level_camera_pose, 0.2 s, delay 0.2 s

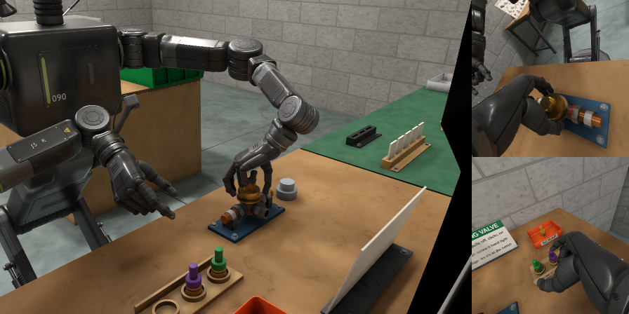R -117 402 687, 76 64 5, 6 0 -100, 45, tips 15 6 124, 15 88 126, 6 44 74, -10 41 66, -21 39 60. L 44 476 882, 1 100 0, 100 -1 2, 63, tips 15 -7 124, 24 -85 125, 6 -86 125, -10 -40 61, -22 -39 55. Base. Camera 563, 1 40 91, 100 -2 0
R471601422576564505506500400045t500500500i500500500m500500500r500500500l500500500 L511619470501600500600499502063t500500500i500500500m500500500r500500500l500500500 B500500500

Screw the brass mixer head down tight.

R471600422576564505506500400045i500499499m501500500 L511619471500600500558500581062t500499500r500500503l500500504
